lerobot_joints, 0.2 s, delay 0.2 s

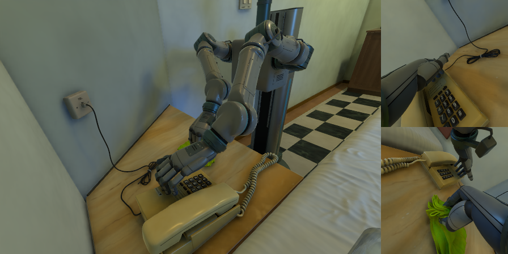R joints 110 -18 53 62 -84 -46 79, 600 229 28, 13 0 -99, 90 43 12, 6, tips 11 35 122, 21 56 121, 3 55 126, -12 48 120, -27 63 108. L joints 114 1 -32 61 -94 45 79, 755 325 54, 25 -8 -96, -94 21 -26, 0, tips 65 -96 80, 23 -88 110, 5 -92 116, -14 -87 111, -33 -77 96. Torso joints 517. Camera 882 629 404, -44 -75 -49, -83 55 -9
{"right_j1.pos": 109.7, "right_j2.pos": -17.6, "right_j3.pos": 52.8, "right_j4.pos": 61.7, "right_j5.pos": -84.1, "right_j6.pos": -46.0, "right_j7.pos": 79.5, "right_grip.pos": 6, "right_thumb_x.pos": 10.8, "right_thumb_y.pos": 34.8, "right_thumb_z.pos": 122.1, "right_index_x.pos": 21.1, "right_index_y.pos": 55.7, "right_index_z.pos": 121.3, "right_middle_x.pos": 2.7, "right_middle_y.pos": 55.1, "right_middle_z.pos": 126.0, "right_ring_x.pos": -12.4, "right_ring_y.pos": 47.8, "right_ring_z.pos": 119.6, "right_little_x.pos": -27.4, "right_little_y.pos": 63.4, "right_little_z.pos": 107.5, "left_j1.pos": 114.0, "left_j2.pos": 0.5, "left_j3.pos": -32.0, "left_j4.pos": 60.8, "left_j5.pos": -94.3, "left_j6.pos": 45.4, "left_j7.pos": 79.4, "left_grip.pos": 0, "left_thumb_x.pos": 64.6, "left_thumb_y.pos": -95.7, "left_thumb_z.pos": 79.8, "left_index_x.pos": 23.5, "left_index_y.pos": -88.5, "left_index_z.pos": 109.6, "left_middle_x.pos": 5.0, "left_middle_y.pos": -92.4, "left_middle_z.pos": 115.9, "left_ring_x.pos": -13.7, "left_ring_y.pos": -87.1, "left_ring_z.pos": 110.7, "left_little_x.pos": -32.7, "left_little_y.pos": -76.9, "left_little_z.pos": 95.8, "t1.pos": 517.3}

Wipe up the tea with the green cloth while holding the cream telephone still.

{"right_j1.pos": 115.4, "right_j2.pos": -12.2, "right_j3.pos": 52.9, "right_j4.pos": 78.0, "right_j5.pos": -92.8, "right_j6.pos": -46.6, "right_j7.pos": 93.3, "right_grip.pos": 1, "right_thumb_x.pos": 21.4, "right_thumb_y.pos": 77.6, "right_thumb_z.pos": 95.8, "right_index_x.pos": 19.5, "right_index_y.pos": 32.6, "right_index_z.pos": 110.6, "right_middle_x.pos": 5.8, "right_middle_y.pos": 34.2, "right_middle_z.pos": 115.0, "right_ring_x.pos": -12.4, "right_ring_y.pos": 47.1, "right_ring_z.pos": 119.6, "right_little_x.pos": -27.3, "right_little_y.pos": 63.4, "right_little_z.pos": 107.5, "left_j1.pos": 112.8, "left_j2.pos": 1.3, "left_j3.pos": -31.2, "left_j4.pos": 59.0, "left_j5.pos": -97.1, "left_j6.pos": 45.1, "left_j7.pos": 81.9, "left_grip.pos": 0, "left_thumb_x.pos": 63.9, "left_thumb_y.pos": -95.9, "left_thumb_z.pos": 79.4, "left_index_x.pos": 23.0, "left_index_y.pos": -88.5, "left_index_z.pos": 109.7, "left_middle_x.pos": 4.7, "left_middle_y.pos": -92.7, "left_middle_z.pos": 117.8, "left_ring_x.pos": -13.8, "left_ring_y.pos": -87.1, "left_ring_z.pos": 110.3, "left_little_x.pos": -32.7, "left_little_y.pos": -76.9, "left_little_z.pos": 95.7, "t1.pos": 518.1}
